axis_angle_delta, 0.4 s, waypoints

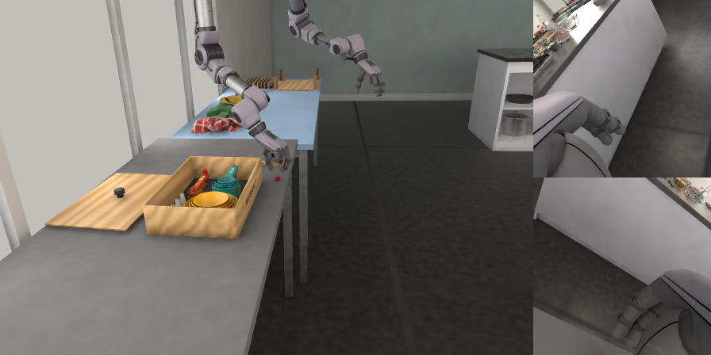R 409 -224 53, 0 0 -100, 87 50 0, 30, tips 15 25 124, 22 70 126, 5 70 126, -11 40 66, -27 38 59. L 331 400 210, 0 0 -100, -100 0 0, 96, tips 15 10 123, 26 -104 125, 5 -104 125, -11 -40 66, -27 -38 59. Base. Camera 1408 -1127 573, -70 60 -38, 66 75 -4

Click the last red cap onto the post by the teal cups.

right position: 0.0 0.0 -3.4; rotation: 0.23 0.23 0.95 0.8; gripper: 2.9; thumb: 0.0 0.0 0.0; index: 0.0 0.0 0.0; ring: 0.0 0.0 -0.1; little: 0.0 0.0 0.0
left position: 0.0 0.0 0.0; rotation: 0.11 -0.66 -0.74 0.4; thumb: 0.0 0.0 0.0; index: 0.0 0.0 0.0; middle: 0.0 0.1 0.0; ring: 0.0 0.0 0.0; little: 0.0 0.0 0.0
base: 0.0 0.0 0.0
